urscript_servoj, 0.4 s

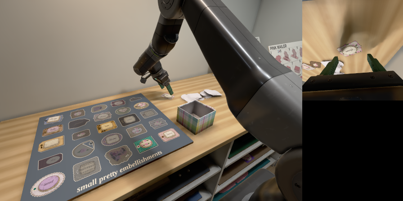R joints 0 64 60 -35 60 -71, 718 -167 43, 1 -49 -87, 100 0 1, 83. Torso joints 461. Base. Camera 85 276 403, 77 -41 -49, -48 -88 -1
servoj([0.0060, 1.1200, 1.0544, -0.6074, 1.0414, -1.2434])
rq_move(64)
set_torso([0.461])
set_base([0.000, 0.000, 0.0000])

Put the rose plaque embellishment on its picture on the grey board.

servoj([0.0827, 1.1734, 0.8126, -0.2191, 1.2853, -0.9361])
rq_move(78)
